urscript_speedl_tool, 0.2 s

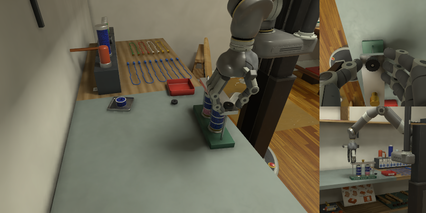R 219 358 551, 0 100 0, -100 0 -1, 43, tips 0 -34 176, 30 31 178, 0 32 178, -30 31 178. Base. Camera 548, -1 56 83, 100 1 0

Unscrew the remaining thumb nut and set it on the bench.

speedl(in_tool([0.002, 0.001, -0.002, 0.01, 0.00, 2.20]), a=5)
rq_move(184)
set_thumb([0.000, 0.000, 0.000])
set_index([0.000, 0.000, 0.000])
set_middle([0.000, 0.000, 0.000])
set_ring([0.000, 0.000, 0.000])
set_base([0.000, 0.000, 0.00])
